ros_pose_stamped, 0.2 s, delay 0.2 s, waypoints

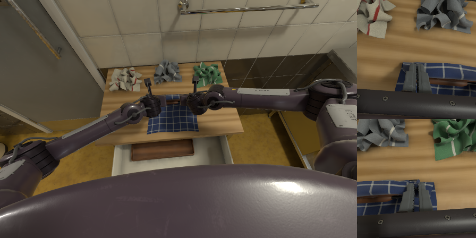R 568 -112 182, 71 0 -70, -1 -100 0, 7. L 575 61 183, 71 0 -71, 0 -100 0, 2. Base. Camera 120 -8 787, 47 -5 -88, -11 -99 0
right_pose: {position: {x: 0.5679, y: -0.1123, z: 0.1824}, orientation: {x: -0.923, y: 0.003, z: -0.386, w: 0.000}}
right_gripper: {position: 0.0073}
left_pose: {position: {x: 0.5746, y: 0.0610, z: 0.1826}, orientation: {x: 0.924, y: 0.001, z: 0.383, w: 0.001}}
left_gripper: {position: 0.0021}
base: {forward: 0.0000, left: 0.0000, turn_left: 0.000}

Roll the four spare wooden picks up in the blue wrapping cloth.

right_pose: {position: {x: 0.5566, y: -0.1131, z: 0.1748}, orientation: {x: -0.908, y: 0.001, z: -0.419, w: 0.001}}
right_gripper: {position: 0.0080}
left_pose: {position: {x: 0.5629, y: 0.0616, z: 0.1740}, orientation: {x: 0.909, y: 0.002, z: 0.416, w: 0.002}}
left_gripper: {position: 0.0040}
